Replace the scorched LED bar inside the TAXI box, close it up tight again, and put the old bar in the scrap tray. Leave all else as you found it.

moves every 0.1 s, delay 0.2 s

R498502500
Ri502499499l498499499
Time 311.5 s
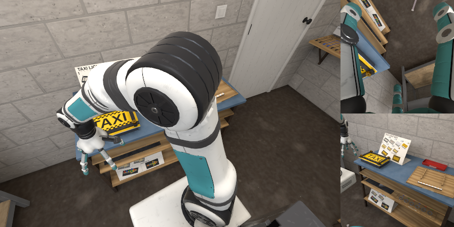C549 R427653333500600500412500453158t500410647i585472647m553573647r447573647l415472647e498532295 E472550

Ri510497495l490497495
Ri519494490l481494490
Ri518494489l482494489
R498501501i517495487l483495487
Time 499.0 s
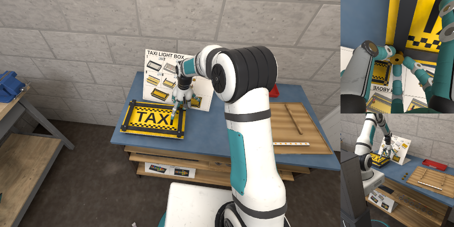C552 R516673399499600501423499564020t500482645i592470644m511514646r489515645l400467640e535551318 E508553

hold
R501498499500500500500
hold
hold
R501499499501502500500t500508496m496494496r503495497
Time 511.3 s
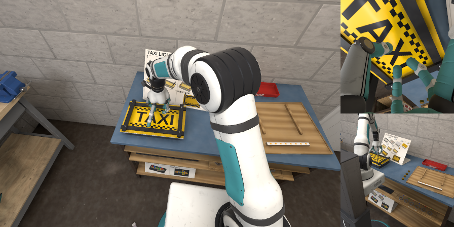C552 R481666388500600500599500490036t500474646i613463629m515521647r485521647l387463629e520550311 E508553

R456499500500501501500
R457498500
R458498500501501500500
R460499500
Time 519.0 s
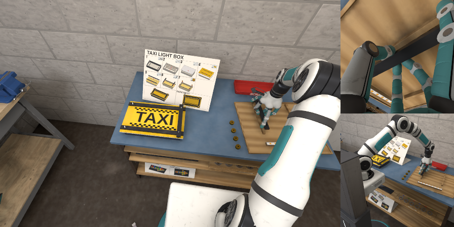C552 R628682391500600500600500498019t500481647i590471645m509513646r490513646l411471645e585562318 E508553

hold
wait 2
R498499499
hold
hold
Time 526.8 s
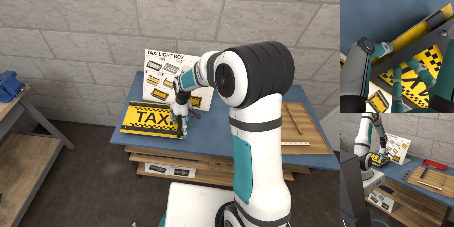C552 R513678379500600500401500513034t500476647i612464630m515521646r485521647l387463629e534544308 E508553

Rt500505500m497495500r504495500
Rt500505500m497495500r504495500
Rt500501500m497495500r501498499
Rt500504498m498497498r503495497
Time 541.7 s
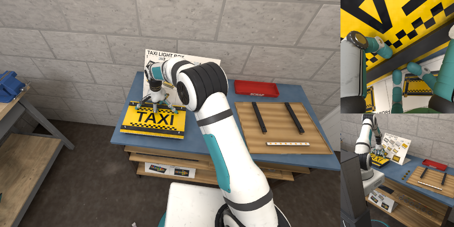C552 R482682404500600500513500599035t500475632i613464629m514521632r485520632l389464631e518566324 E508553

Rt500504500m497496500r503496500
Rt500499500r503496500
Rm497496500r503496500
Rt500501500m500500499r500500499
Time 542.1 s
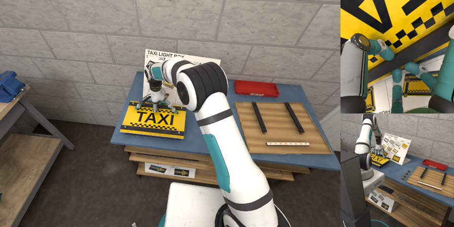C552 R482682404500600500513500599024t500480632i613464629m512516632r489516632l389464631e518566324 E508553

Rt500504498i498500502m499499498r501499498l499500499
Rt500507497i494501505m499498498r501498498l503501502
Rm498497498r502496497l506502505
Ri494502505l506502505
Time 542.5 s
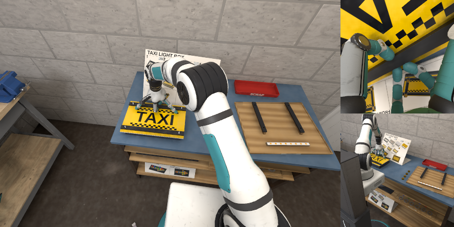C552 R482682404500600500513500599022t500480632i611464631m510515632r490515632l391465633e518566324 E508553

R501498499i494502505m498496497r502495497l506502505
R500495499i494502505l506501504
R500491499i494502505
R501488499i494502505l504501503
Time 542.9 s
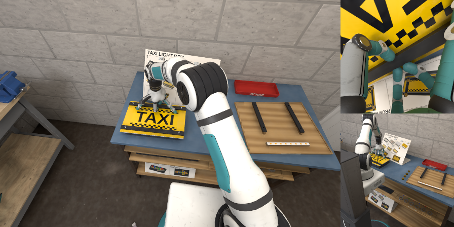C552 R482681404501600500513500599021t500480632i605466636m510515632r490515632l396467637e518566324 E508553

R501486499i494502504l505502503
R501481499i498501502
R501476499
R504470498l503501502
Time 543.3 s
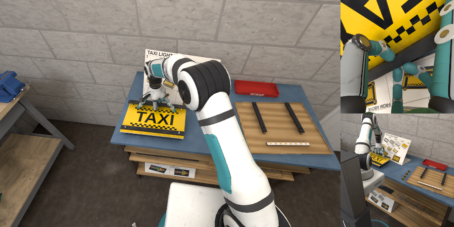C552 R482676404500600500513500599021t500480632i597468642m510515632r490515632l403469642e519563323 E508553

R511469498500501500500m498496498l504501502
R531477497500502500500
R551489496500503500500
R562497495500503500500l502501501
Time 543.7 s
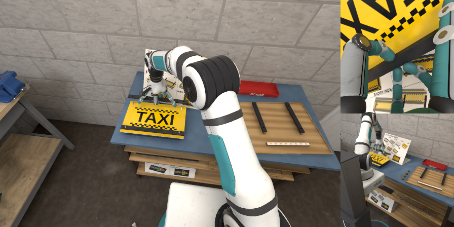C552 R488664404500600501515499599021t500480632i598468642m510515632r490515632l407470644e524557319 E508553

R564499494500503500500
R563499494500503500500
R563498494500504499500
R564498494500504499500m498496497l502500501
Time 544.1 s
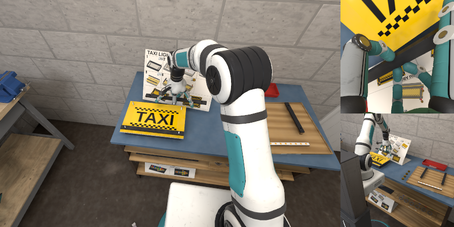C552 R514664402500600501519499598021t500480632i598468642m510515632r490515632l409471644e535550316 E508553

R564498494500503500500
R564499493500503500500
R564499494500504499500
R563499494500504499500
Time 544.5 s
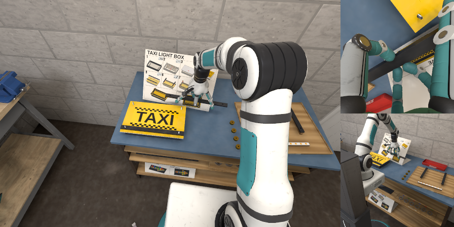C552 R541664399499600501524499597021t500480632i598468642m510515632r490515632l410471645e546546313 E508553

R563499494500503499500
R564498494500503499500
R564498495500503500500
R564499496500504500500
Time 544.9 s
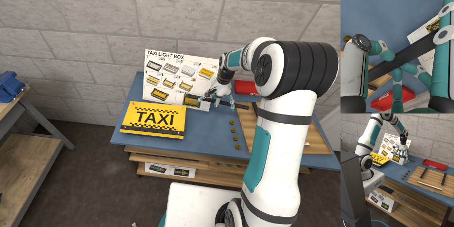C552 R568664397500600501529499596021t500480632i598468642m510515632r490515632l411471645e556545312 E508553

R564499497500504499500
R563499499500503499500
R563499502500503499500
R563499507500503500500
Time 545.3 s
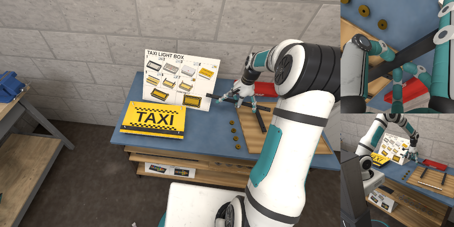C552 R595664396500600501534499594021t500480632i598468642m510515632r490515632l411471645e567548313 E508553

R562499512500503500500
R560500517500504499500
R557503519500503499500
R551511517501503499500
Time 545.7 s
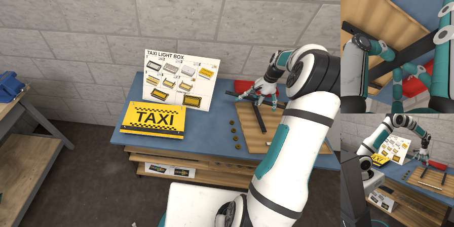C552 R621664401500600500538500592021t500480632i598468642m510515632r490515632l411471645e580559318 E508553

R545521512501503499500
R535529507501503499500
R526532503500502499500
R517526500500502499500
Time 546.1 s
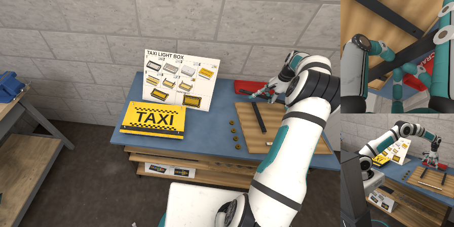C552 R641672407500600500542500591021t500480632i598468642m510515632r490515632l411471645e590576324 E508553

R510518500
R504508500
R501502499501500500500
hold
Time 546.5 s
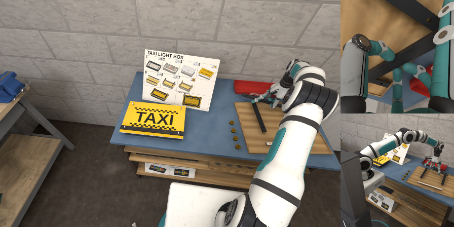C552 R646681407500600500544500590021t500480632i598468642m510515632r490515632l411471645e594584326 E508553

hold
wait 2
R498498499
hold
R498498499
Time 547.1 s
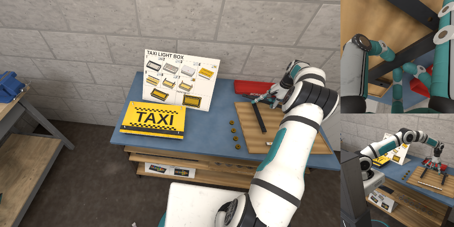C552 R646681407500600501544499590021t500480632i598468642m510515632r490515632l411471645e594583326 E508553

hold
hold
hold
R499505499
R499511499501500500500
